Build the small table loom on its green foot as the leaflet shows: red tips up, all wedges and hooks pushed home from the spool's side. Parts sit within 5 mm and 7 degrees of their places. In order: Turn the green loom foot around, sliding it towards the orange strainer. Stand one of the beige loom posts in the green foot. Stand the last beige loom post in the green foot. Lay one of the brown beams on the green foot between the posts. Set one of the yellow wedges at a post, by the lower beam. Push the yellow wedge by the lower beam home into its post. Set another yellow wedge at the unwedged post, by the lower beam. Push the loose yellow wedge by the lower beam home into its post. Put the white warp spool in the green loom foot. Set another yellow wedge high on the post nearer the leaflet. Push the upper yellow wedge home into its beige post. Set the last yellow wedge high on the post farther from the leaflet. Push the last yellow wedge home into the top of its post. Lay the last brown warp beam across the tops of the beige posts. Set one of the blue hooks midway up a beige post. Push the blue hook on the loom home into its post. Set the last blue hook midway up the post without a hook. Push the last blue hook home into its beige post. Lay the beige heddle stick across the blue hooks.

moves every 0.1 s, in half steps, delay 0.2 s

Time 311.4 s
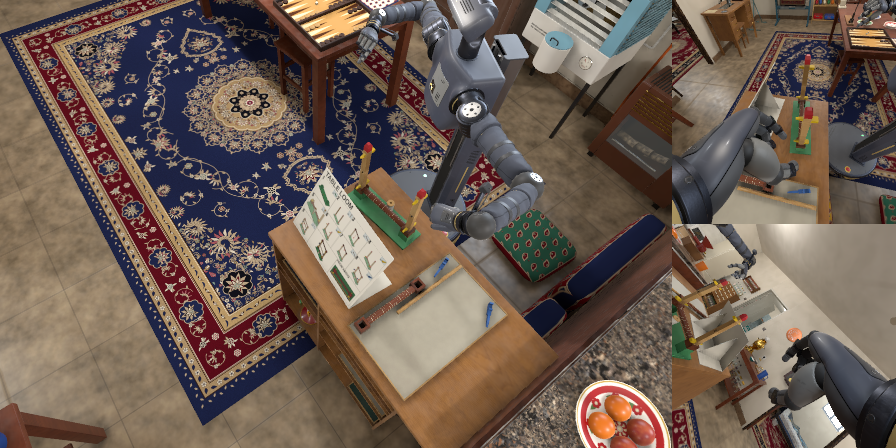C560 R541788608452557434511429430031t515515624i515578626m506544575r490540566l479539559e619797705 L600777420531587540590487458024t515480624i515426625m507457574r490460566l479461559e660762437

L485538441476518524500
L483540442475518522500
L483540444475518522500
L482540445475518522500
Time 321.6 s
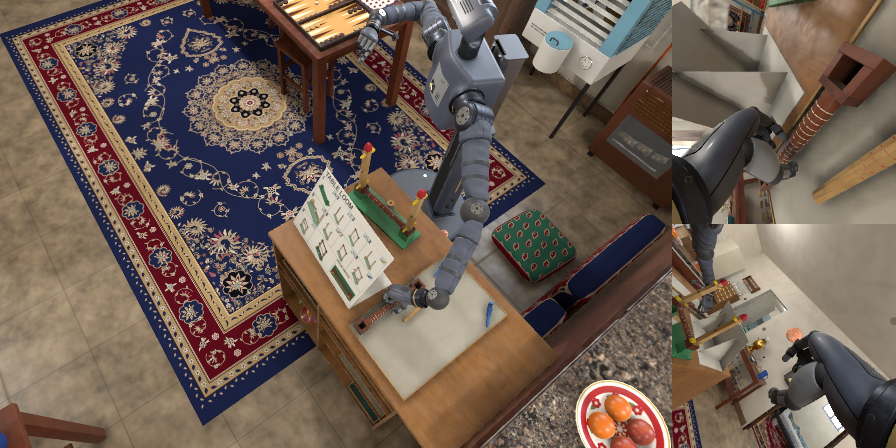C560 R541788608452557434511429430031t515515624i515578626m506544575r490540566l479539559e619797705 L567866380460587471559500419024t515480624i516427625m506457574r490460565l478461559e631797437

L500500500
L500486500
L500470500
L500462500
L500462500
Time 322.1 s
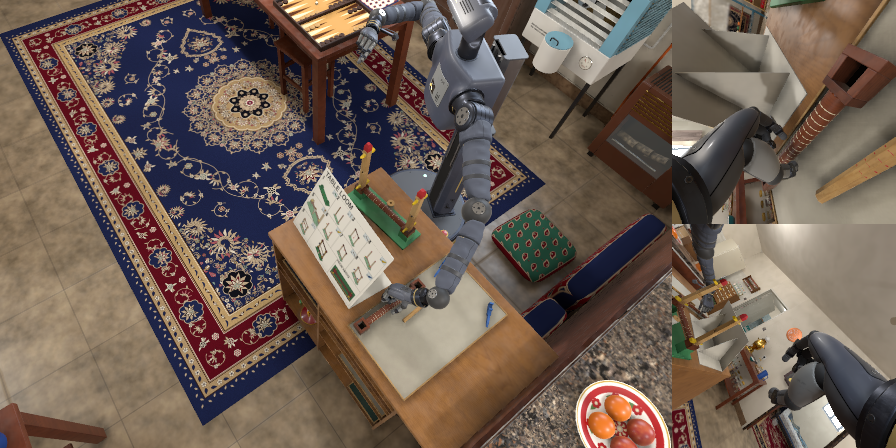C560 R541788608452557434511429430031t515515624i515578626m506544575r490540566l479539559e619797705 L567864380460587471559500419024t515480624i516427625m506457574r490460566l478461559e632796436

L499462498
L499464498
L500480500
hold
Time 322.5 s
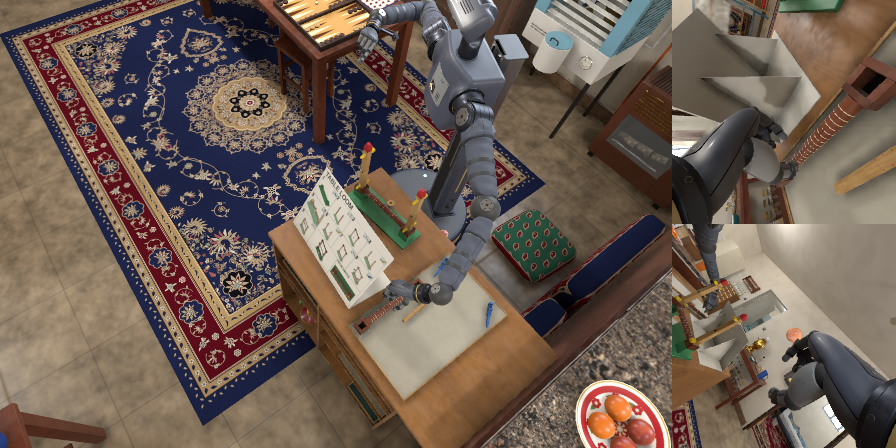C560 R541788608452557434511429430031t515515624i515578626m506544575r490540566l479539559e619797705 L567855379460587470559500419024t515480624i516427625m506457574r490460566l478461559e637790435

L500502500
hold
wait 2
L499510498
L498518495
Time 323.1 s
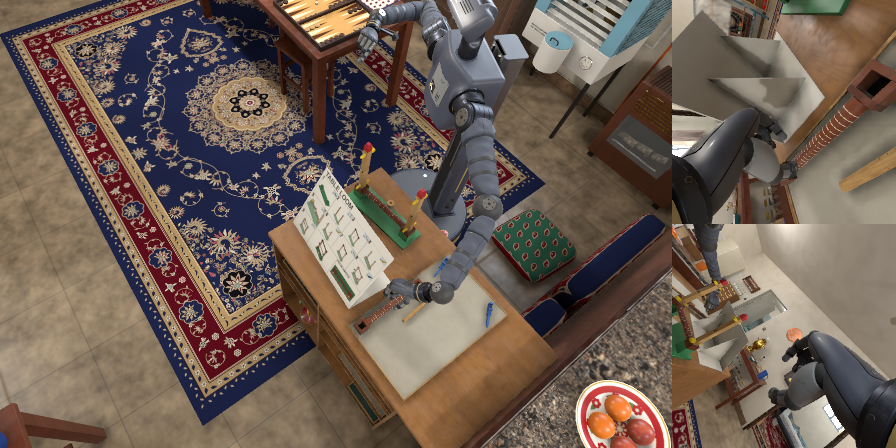C560 R541788608452557434511429430031t515515624i515578626m506544575r490540566l479539559e619797705 L567853380460587471559500419024t515480624i516427625m506457574r490460566l478461559e638788434

L498522495
L498522496
L499514498
hold
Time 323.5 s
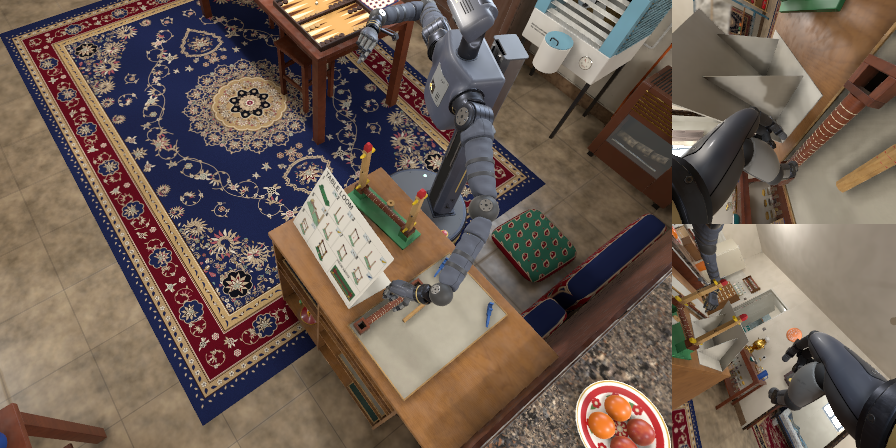C560 R541788608452557434511429430031t515515624i515578626m506544575r490540566l479539559e619797705 L567856379460587471559500419024t515480624i516427625m506457574r490460566l478461559e636791435

hold
hold
hold
L500518500
L500536500
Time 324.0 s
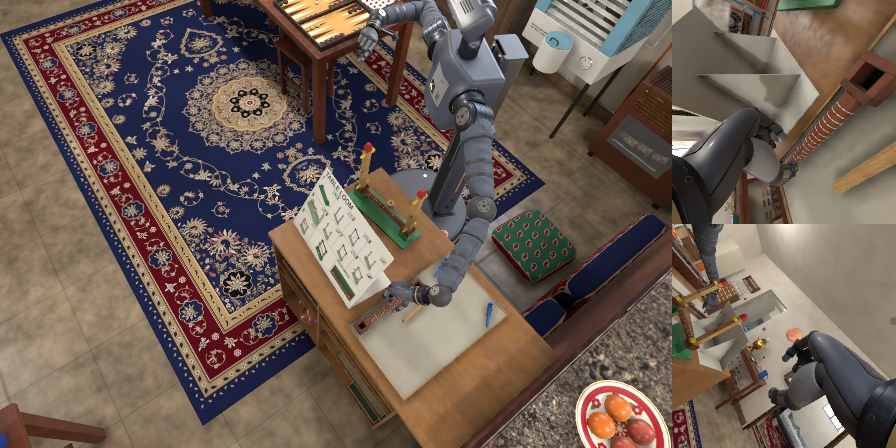C560 R541788608452557434511429430031t515515624i515578626m506544575r490540566l479539559e619797705 L566857379460587471559500419024t515480624i516427625m506457574r490460566l478461559e634792435

L500542500
L500538500
L500526500
L499516498
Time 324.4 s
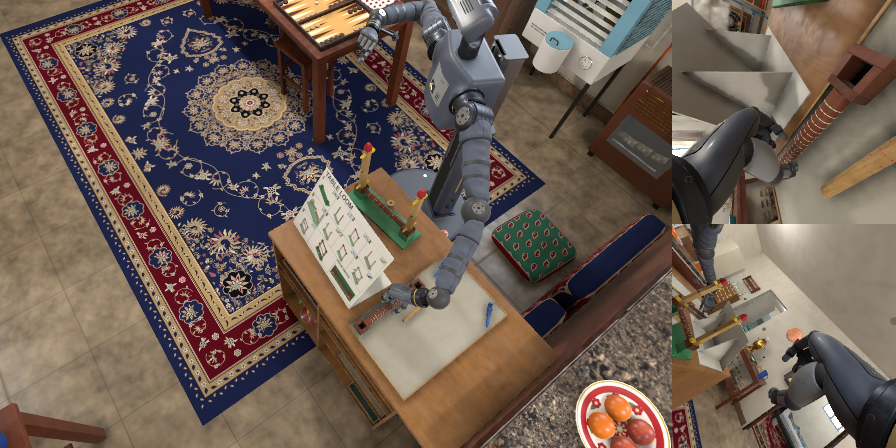C560 R541788608452557434511429430031t515515624i515578626m506544575r490540566l479539559e619797705 L567864379460587471559500419024t515480624i516427625m506457574r490460566l478461559e631796436

hold
hold
hold
Lt500495500i499505500
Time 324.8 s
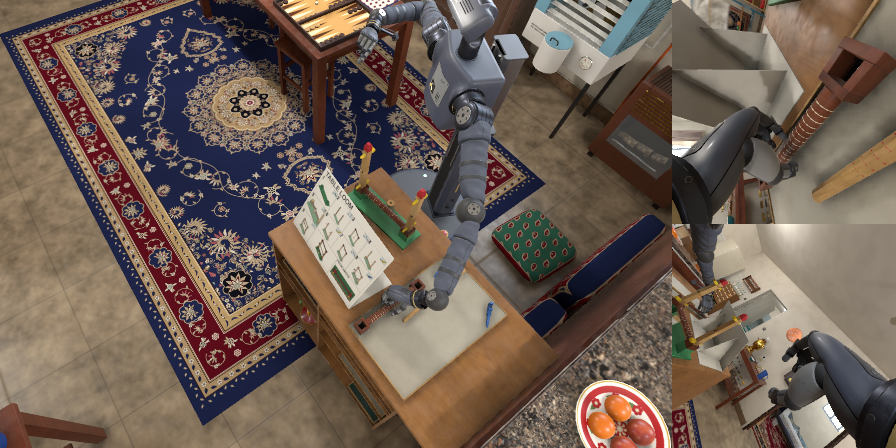C560 R541788608452557434511429430031t515515624i515578626m506544575r490540566l479539559e619797705 L566867379460587471559500419024t515480624i516427625m506457574r490460566l478461559e628799438

hold
hold
Lt500496500i500506500
Lt500497500i500506500
Lt500496500i500506500
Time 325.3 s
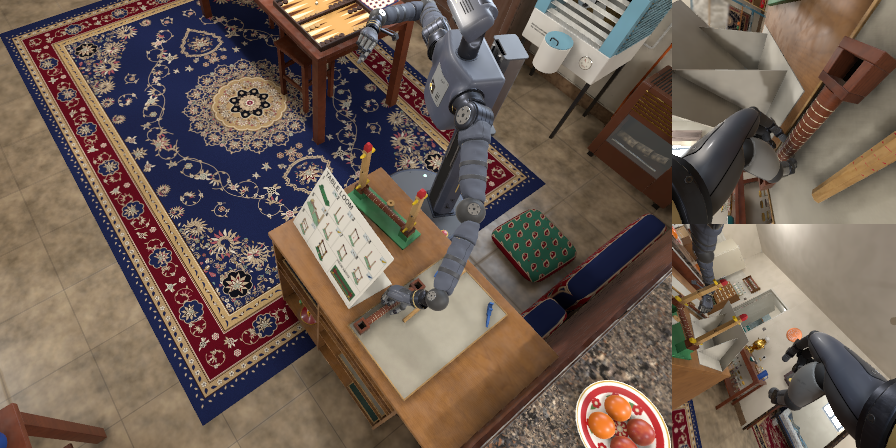C560 R541788608452557434511429430031t515515624i515578626m506544575r490540566l479539559e619797705 L566867379460587471559500419017t515476624i515431626m506457574r490460566l478461559e628799437

Lt500496500i501506500
Lt500501500i500502500
Lt501491498i502511497m500500499r500500499
L500504500t502480494i503520492m500500497r500500497l500500497
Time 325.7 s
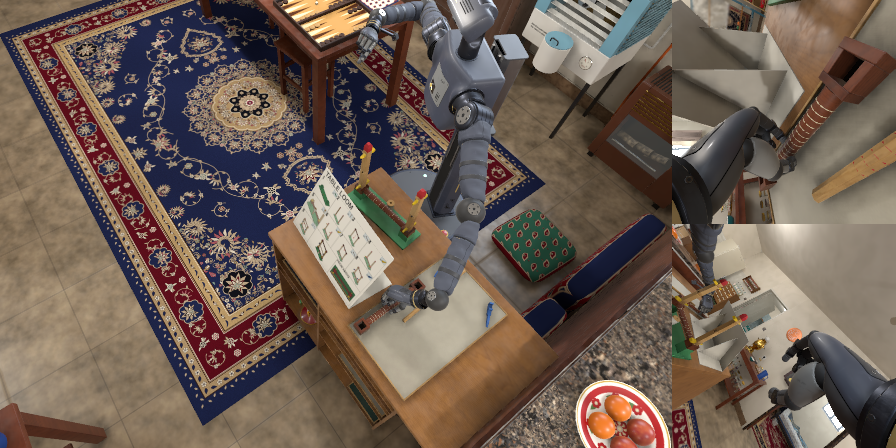C560 R541788608452557434511429430031t515515624i515578626m506544575r490540566l479539559e619797705 L566867379460587471559500419012t515473625i515436626m506457574r490460566l478461559e628799437

Lt503473490i505526488l501500497
Li505525489m500500497r500500497
Lt503473490m500500497r500500497l501499498
Lm500500497l501499498
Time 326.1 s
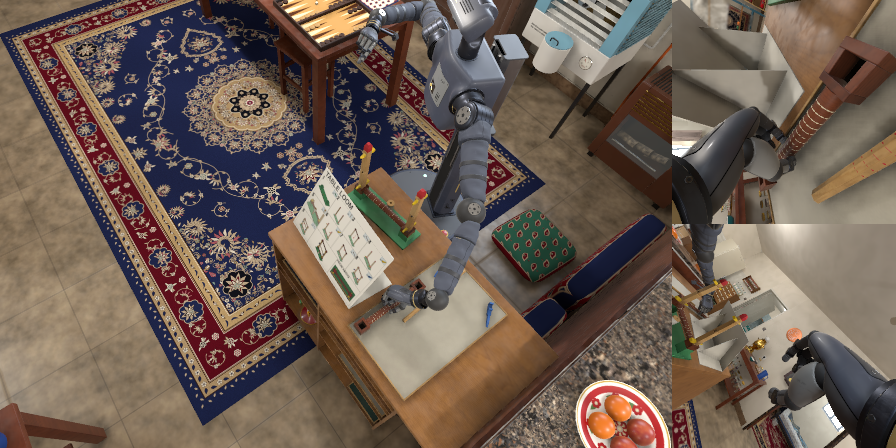C560 R541788608452557434511429430031t515515624i515578626m506544575r490540566l479539559e619797705 L567867379460587471559500419010t515472624i515439625m506456572r490460563l479461557e629799437

Lm500500497r500500497l500500498
Lt503474491m500500497r500500497l500500498
hold
Lt503473491m500500497r500499497l500499498
L499500498
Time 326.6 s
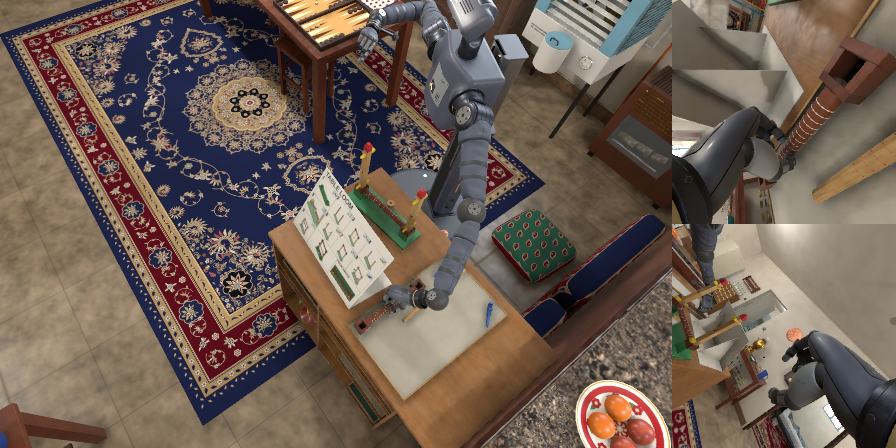C560 R541788608452557434511429430031t515515624i515578626m506544575r490540566l479539559e619797705 L567867379460587471559500419010t515472624i515439625m506456567r490460559l479460553e629799437

L499492498m500500497l500499498
L499480498
L501464497t503473490m500499498r499499499l500499499
L500452500
L500444500e532450488
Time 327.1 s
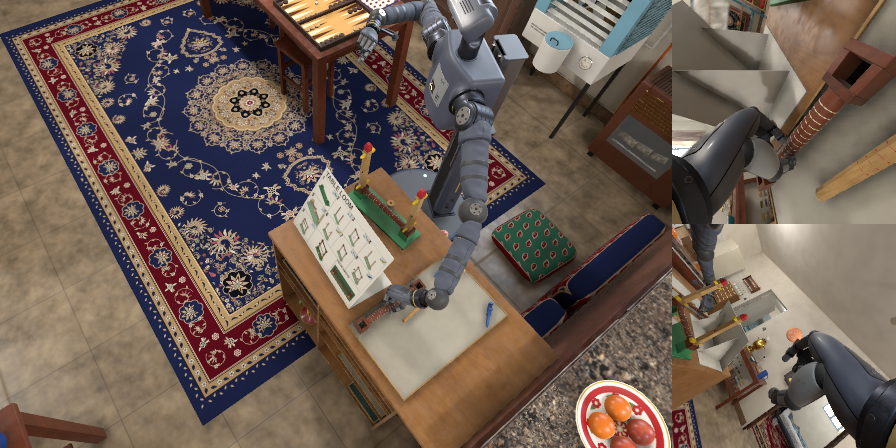C560 R541788608452557434511429430031t515515624i515578626m506544575r490540566l479539559e619797705 L566865379460587471559500419010t515472624i515439625m506456564r490459557l478459551e630797437

L500454500
hold
hold
L500502500
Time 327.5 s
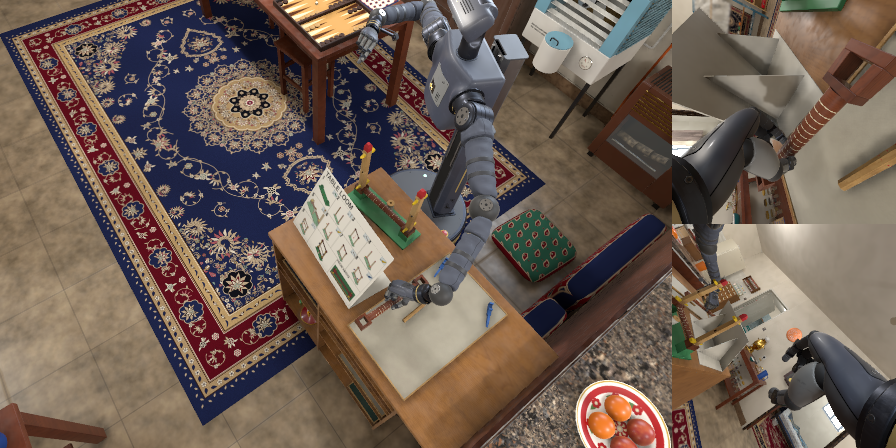C560 R541788608452557434511429430031t515515624i515578626m506544575r490540566l479539559e619797705 L566853379460587470559500419010t515472624i515439625m506455563r490458556l478458551e636789435

hold
hold
hold
hold
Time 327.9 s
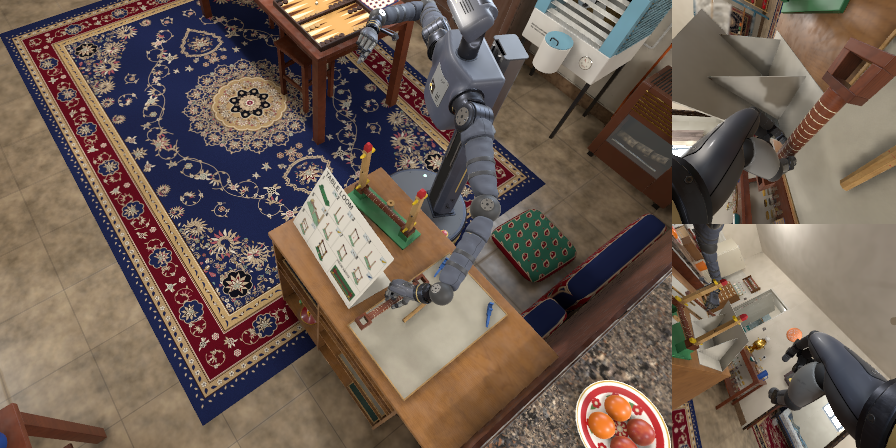C560 R541788608452557434511429430031t515515624i515578626m506544575r490540566l479539559e619797705 L566853379460587471559500419010t515472624i516439625m506455563r490458556l478458551e637789435

L500490500
L500478500
L502466499
L500458500
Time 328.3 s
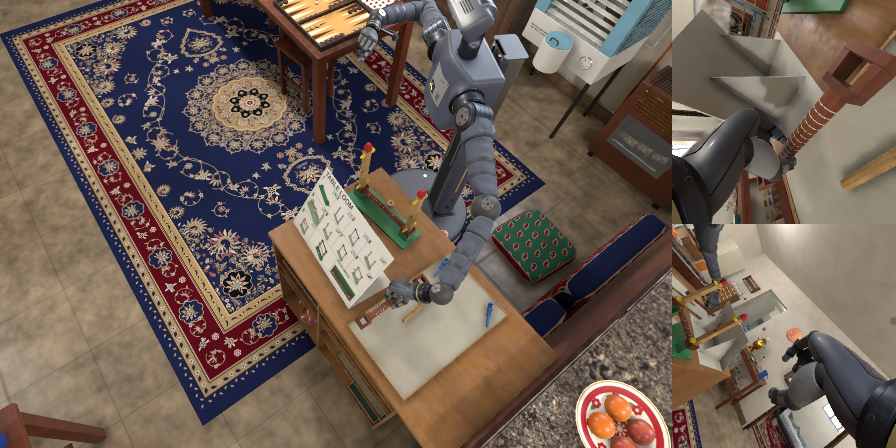C560 R541788608452557434511429430031t515515624i515578626m506544575r490540566l479539559e619797705 L566852379460587471559500419010t515472624i516439625m506455563r490458556l478458551e637788434

L500456500
L500464500
L500480500
L500494500
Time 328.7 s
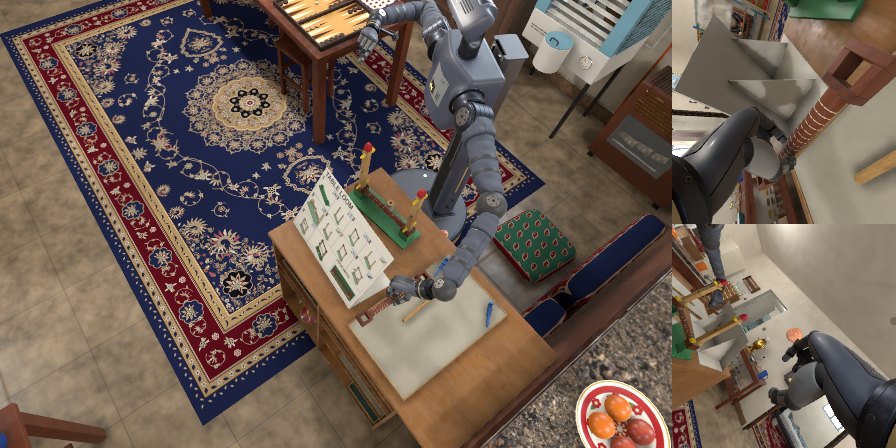C560 R541788608452557434511429430031t515515624i515578626m506544575r490540566l479539559e619797705 L566843379460587471559500419010t515472624i516439625m506455563r490458556l478458551e640782434

hold
hold
hold
B500500507
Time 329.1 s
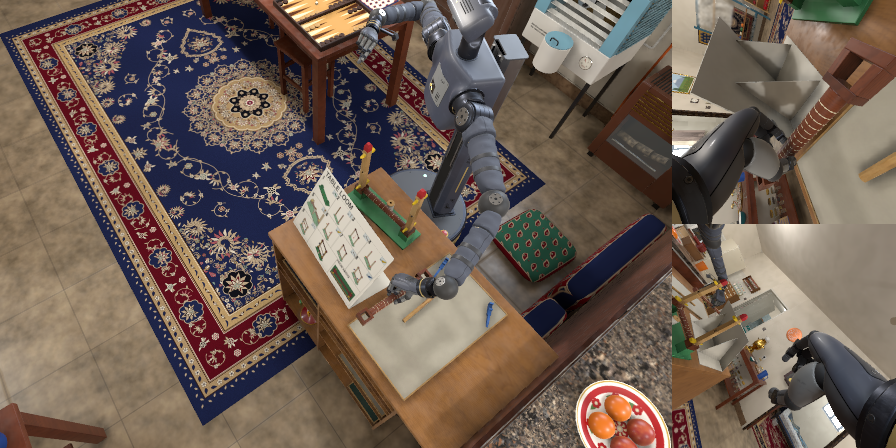C560 R541788608452557434511429430031t515515624i515578626m506544575r490540566l479539559e619797705 L566841379460587471559500419010t515472624i516439625m506455563r490458556l478458551e640781433

B500500520
L502500499 B500500535
R501502497 L505502498t504473490i504524490r500499499 B500500547
B500500557
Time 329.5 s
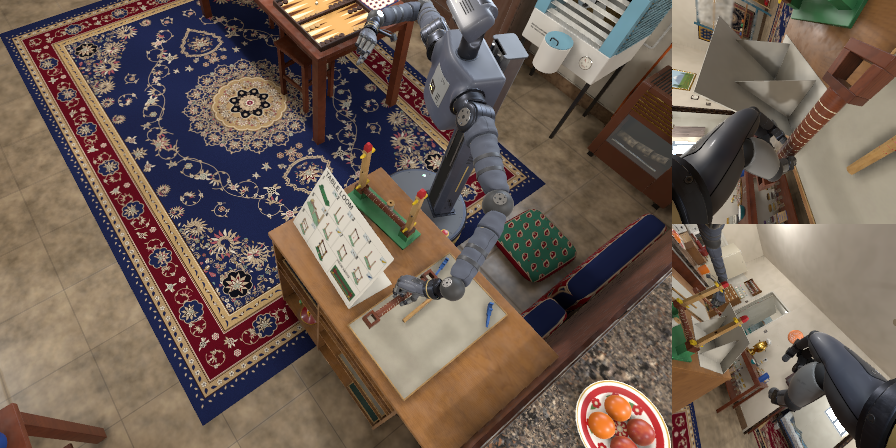C560 R540788604455557432514429431031t515515624i515578626m506544575r490540566l479539559e615797704 L574841376461587469562500421010t515472624i516439625m506455563r490458556l478458551e644781433

R499502498 B500500564
L502500499 B500500570
R500502500 Li499525489 B500500573
B500500572
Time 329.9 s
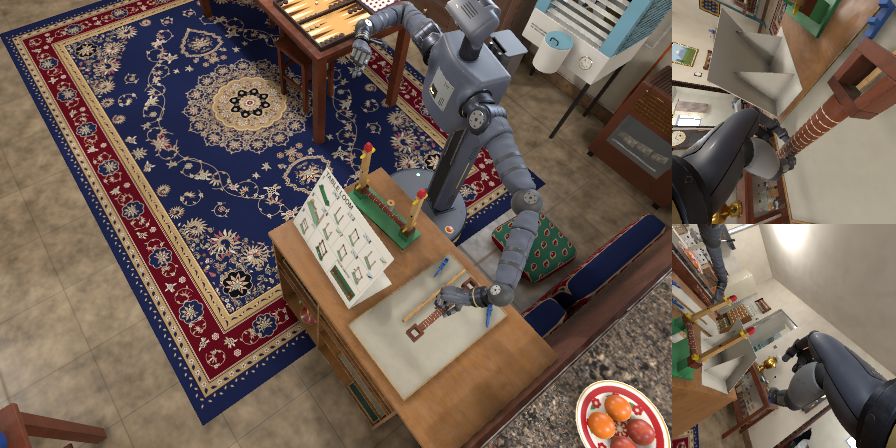C560 R536788585468557425526429435031t515515624i515578626m506544575r490540566l479539559e594797698 L612841367467587463575500434010t515472624i521439626m506455563r490457556l478458551e668781436

L501502502t506473490 B500500569
B500500564
B500500556
L498500501 B500500545
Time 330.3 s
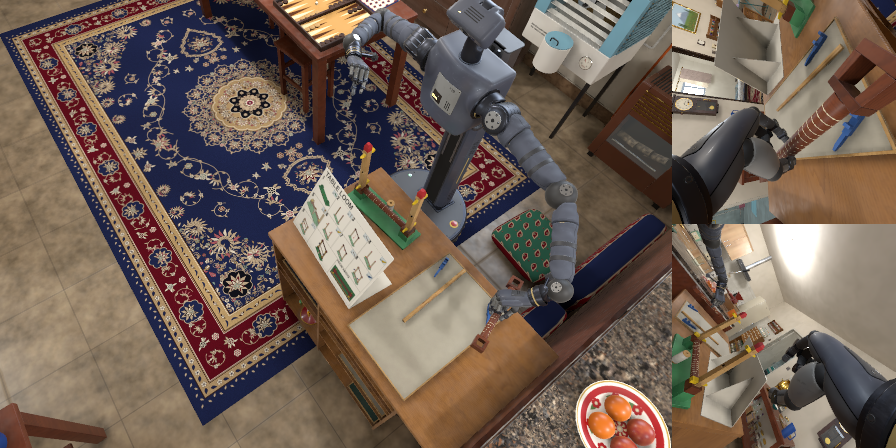C560 R536788561485557420540429442031t515515624i515578626m506544575r490540566l479539559e567797684 L658841365476587456588500452010t516472624i519439625m506455563r490457556l478458551e697781445

B500500533
L496500500 B500500519
R497502503 B498500507
L496502500 B489500500
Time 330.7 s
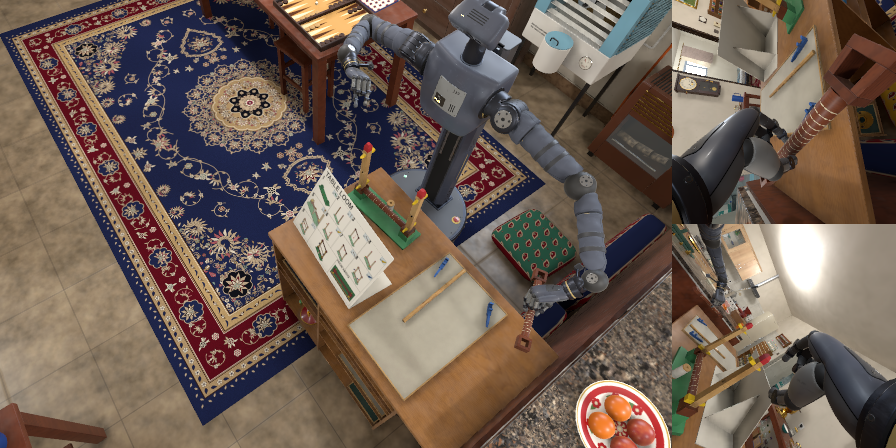C560 R539788548495557418547429447031t515515624i515578626m506544575r490540566l479539559e552797672 L684841368482587454593500463010t517472624i519439625m506455563r490457556l478458551e716780454

L498500501 B474500499
Lt505472490 B460500499
R511498510 B450500500
B446500500
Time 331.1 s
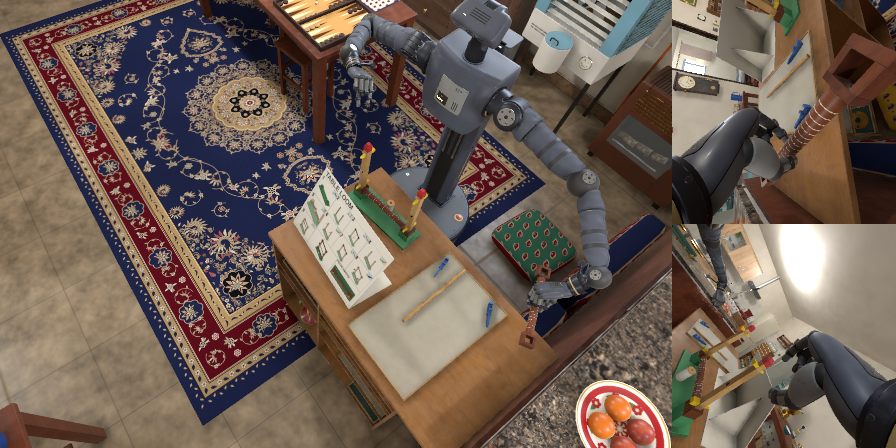C560 R543788552496558418547429447031t515515624i515578626m506544575r490540566l479539559e555797675 L689841373483587454593500464010t517472624i519439625m506455563r490457556l478458551e721781458

B449500500
B457500500
B470500500
B485500500
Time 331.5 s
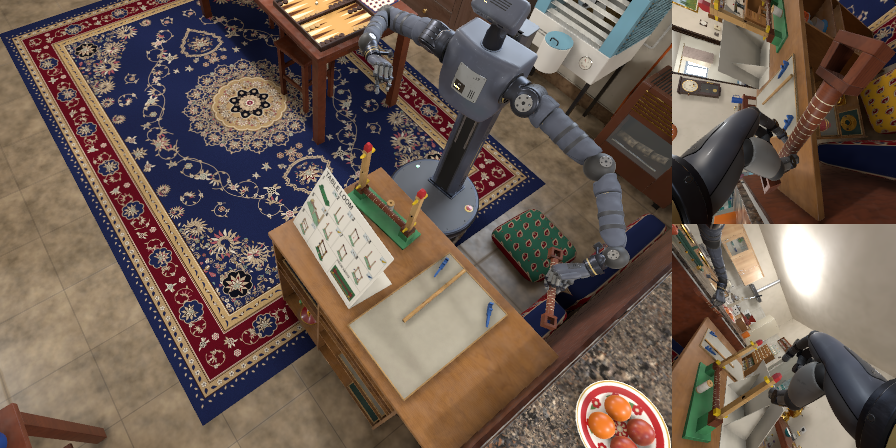C560 R562788569495557418548429448031t515515624i515578626m506544575r490540566l479539559e572797690 L707840389482587453593500464010t520472624i519438625m506455563r490457556l478458551e737781473

hold
hold
hold
hold
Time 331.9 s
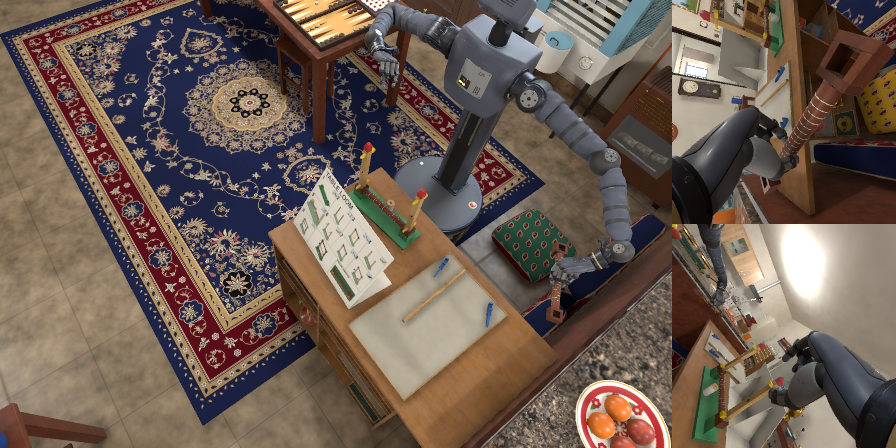C560 R566788572495557418547429448031t515515624i515578626m506544575r490540566l479539559e578797696 L711841393482587453593500464010t520472624i519438625m506455563r490457556l478458551e744781479

hold
Lt501473490
hold
hold
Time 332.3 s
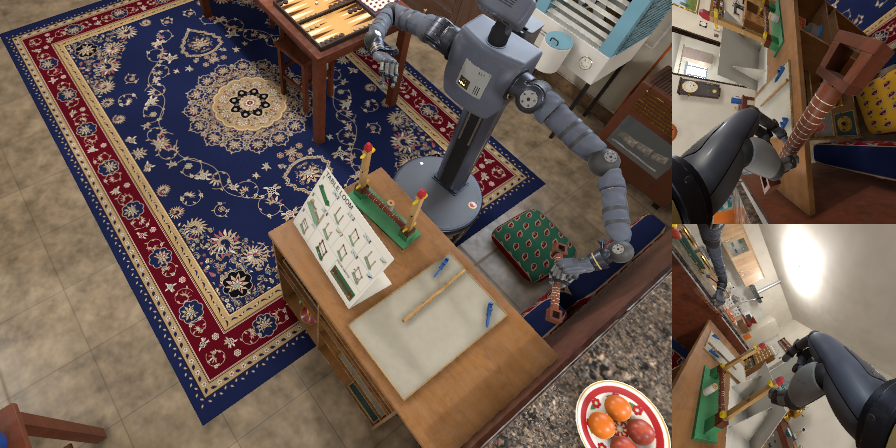C560 R566788572495557418547429448031t515515624i515578626m506544575r490540566l479539559e578797695 L711840393482587453593500464010t520472624i519438625m506455563r490457556l478458551e743781479

hold
L499482503
L497462503503500501500
L492452506512498501500
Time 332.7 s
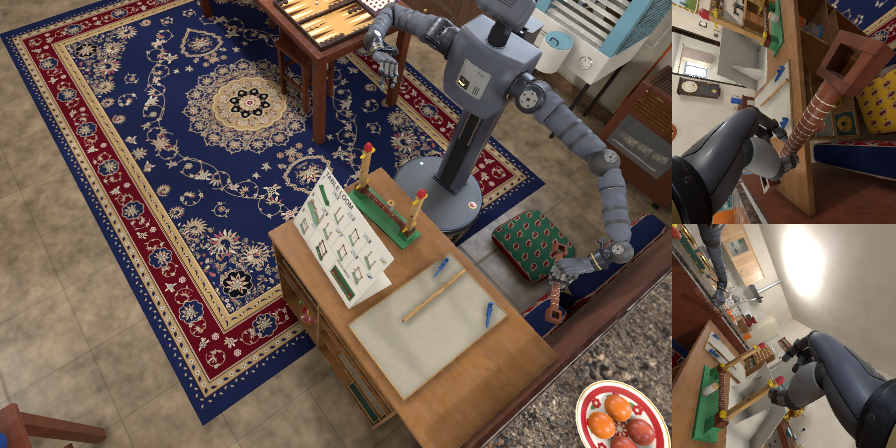C560 R566788572495557418547429448031t515515624i515578626m506544575r490540566l479539559e578797695 L711840393482587454593500464010t520472624i519438625m506455563r490457556l478458551e743781479

L484450509521496504500
L480450513530494504500
L475448518537494503500
L466440522538496501500
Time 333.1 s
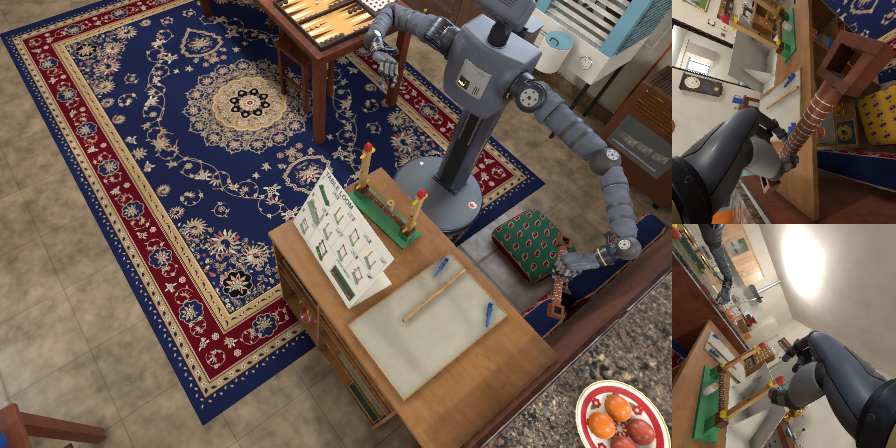C560 R566788572495557418547429448031t515515624i515578626m506544575r490540566l479539559e578797695 L709829395481591463594506466010t520472624i519438625m506455563r490457556l478458551e743779478

L459432530537498499500
L453426537534498498500
L448422541531498497500
L445422542528500494500
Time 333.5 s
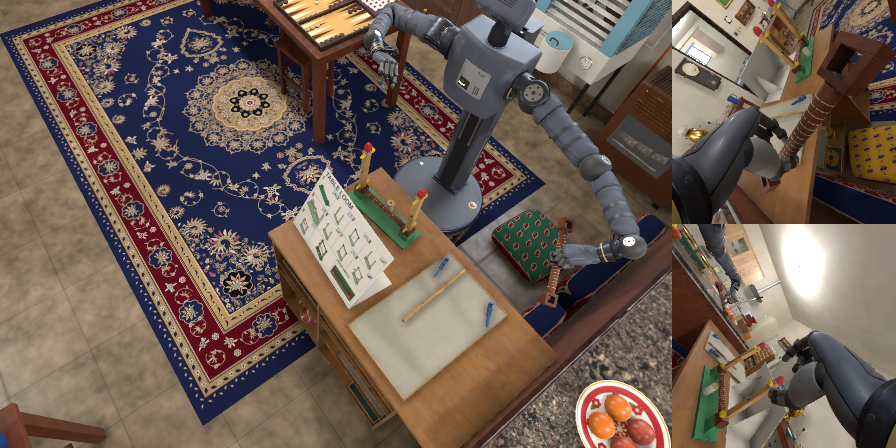C560 R566788572495557418547429448031t515515624i515578626m506544575r490540566l479539559e578797695 L701815401482598490595515472010t520472624i519438625m506455563r490457556l478458551e735781473

L443424543527500492500t500473490
L441426544525500491500
L439426545522502490500
L437428546519502489500e467478486
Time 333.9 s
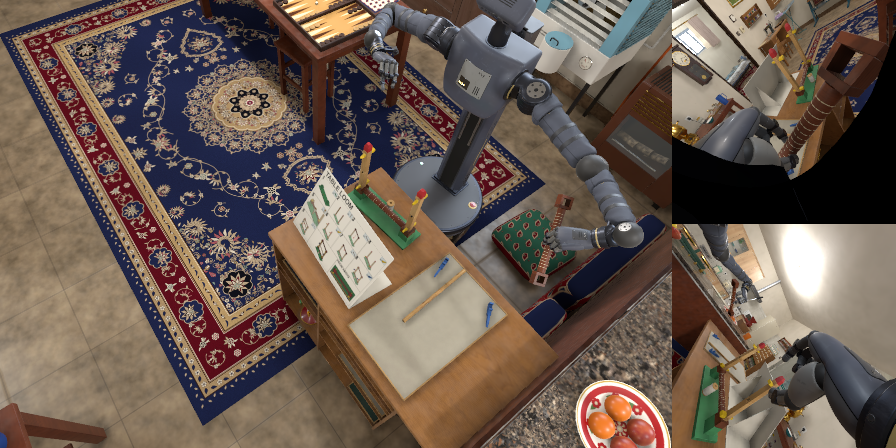C560 R566788572495557418547429448031t515515624i515578626m506544575r490540566l479539559e578797695 L689798411487599511596515476010t519472624i519438625m506455563r490457556l478458551e729779470

L437430546517500488500e474472490
Re497498497 L436432548514500487500e475462489
Re497500499 L434434549513502485500e474454490
L432436548511500486500e470448492
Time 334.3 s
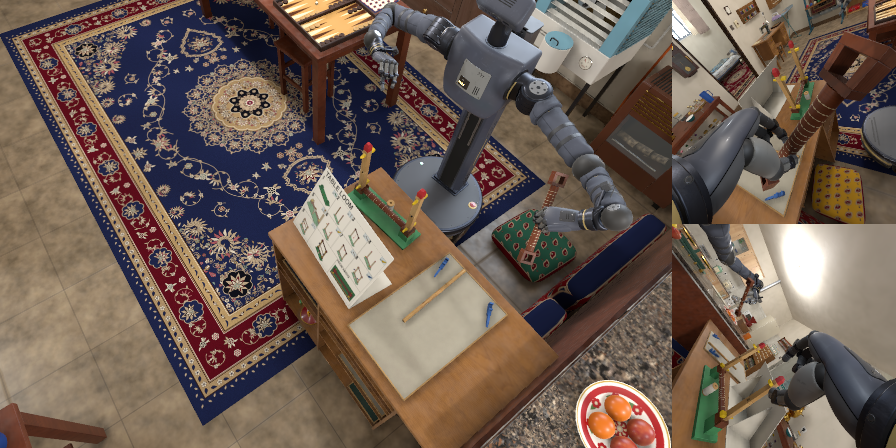C560 R566788572495557418547429448031t515515624i515578626m506544575r490540566l479539559e578797695 L675782422496597524597510476010t518472624i519438625m506455563r490457556l478458551e723774467

L428438550509500485500e464450492
L426442551508500483500e455450492
L423448552505500482500e448450493
L421452553503498481500e443456495
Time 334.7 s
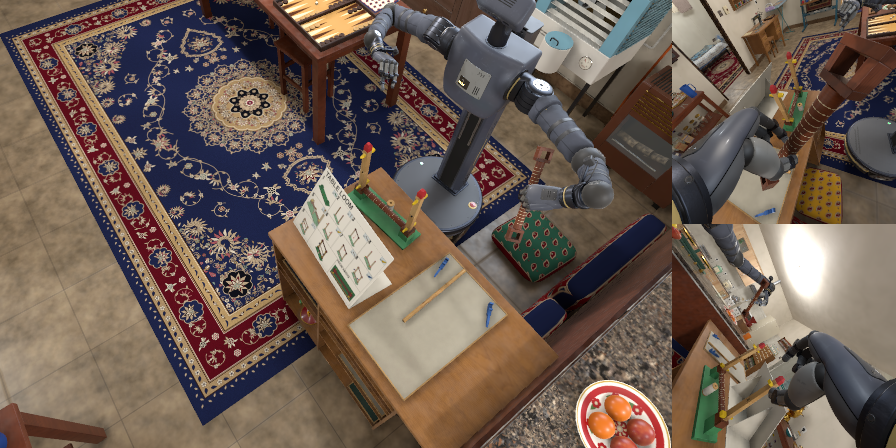C560 R566788572495557418547429448031t515515624i515578626m506544575r490540566l479539559e578798695 L660767433508595531597500476010t518472624i519438625m506455563r490457556l478458551e717765466

L417456555500496480500e437456497
L415466554496494477500e435454503
L410474554493494479500e435448507
L408482554488492479500e432450511
